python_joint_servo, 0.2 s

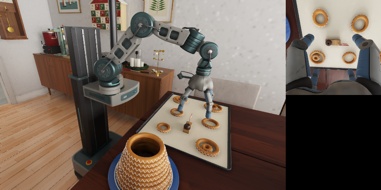R joints 51 -70 33 81 0 66 -33, 589 10 147, -1 0 -100, 63 78 -1, 153, tips 0 -86 158, 86 0 158, 0 86 158, -87 0 158. Torso joints 530. Base. Camera 684 -660 478, -46 78 -41, 85 52 4
arm.servo_j([0.898, -1.217, 0.576, 1.414, 0.004, 1.158, -0.575])
arm.gripper.move(0.153)
arm.move_thumb(0.000, -0.086, 0.158)
arm.move_index(0.086, 0.000, 0.158)
arm.move_middle(0.000, 0.086, 0.158)
arm.move_ring(-0.087, 0.000, 0.158)
torso.move(0.530)
base.move(0.000, 0.000, 0.000)

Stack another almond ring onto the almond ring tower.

arm.servo_j([0.787, -1.188, 0.630, 1.357, -0.003, 1.158, -0.488])
